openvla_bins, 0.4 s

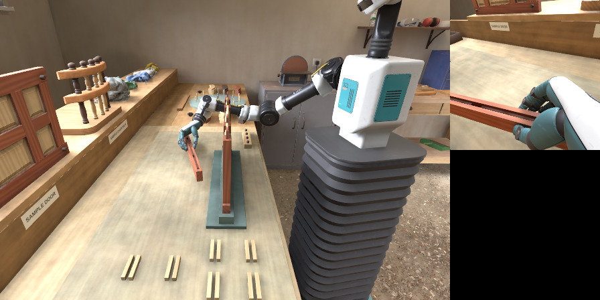R -160 -14 1175, 18 94 -30, -95 9 -28, 19, tips 15 31 124, 20 65 125, 4 65 125, -13 64 122, -28 63 109. Base. Camera 598, 1 -90 -44

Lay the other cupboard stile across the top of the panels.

131 84 132 145 117 125 12 127 128 128 128 129 129 128 128 128 128 128 128 128 128 128 128 128 128
